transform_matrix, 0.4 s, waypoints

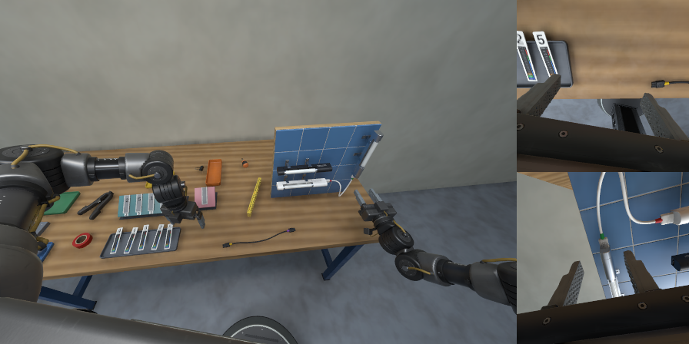R 657 -368 168, 98 22 -1, -22 98 0, 56. L 442 329 132, 0 0 -100, 0 -100 0, 110. Base. Camera 132 10 764, 70 9 -71, 13 -99 0
right matrix: -0.010 -0.218 0.976 0.657 0.000 0.976 0.218 -0.368 -1.000 0.002 -0.009 0.168; gripper: 0.056
left matrix: 1.000 0.001 0.000 0.442 0.001 -1.000 0.001 0.329 0.000 -0.001 -1.000 0.132; gripper: 0.110
base: 0.000 0.000 0.000

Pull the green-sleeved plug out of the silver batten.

right matrix: -0.002 -0.217 0.976 0.666 0.003 0.976 0.217 -0.367 -1.000 0.003 -0.001 0.165
left matrix: 1.000 0.000 0.000 0.441 0.000 -1.000 0.000 0.329 0.000 0.000 -1.000 0.132
